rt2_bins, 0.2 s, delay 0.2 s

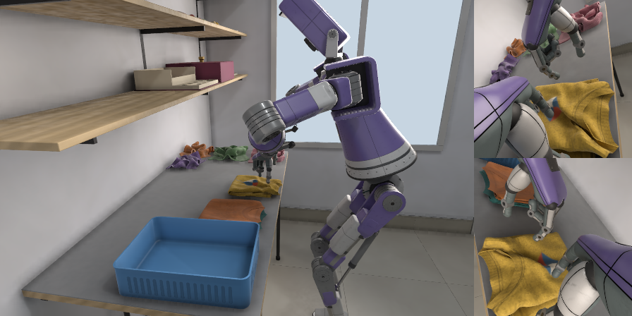R 326 -98 96, -3 -4 -100, 76 65 -5, 33, tips 15 14 125, 15 80 126, 6 43 74, -10 40 66. L 331 33 86, 1 -1 -100, -55 84 -2, 38, tips 15 -10 124, 15 -84 125, 6 -43 74, -10 -40 66. Base. Camera 191 1211 569, 20 -93 -32, -98 -20 -3

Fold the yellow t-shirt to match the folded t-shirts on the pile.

0 132 130 124 132 125 114 143 128 126 128 128 131 128 128 128 128 128 128 128 133 125 126 127 129 152 137 128 130 128 128 127 128 128 128 128 128 128 128 128 128 128
